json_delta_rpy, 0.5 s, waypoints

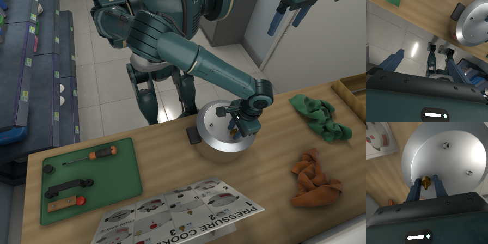R 523 1 985, -1 -1 -100, -98 21 1, 32. L 353 267 1209, 0 0 -100, 0 -100 0, 110. Base. Camera 677 -347 1552, -41 31 -86, 51 86 7

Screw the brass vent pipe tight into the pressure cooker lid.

{"right": {"position": {"x": 0.8, "y": 0.2, "z": 0.4}, "rotation": {"roll": 0.7, "pitch": 0.0, "yaw": 64.7}}, "left": {"position": {"x": 0.4, "y": -0.2, "z": -0.3}}}
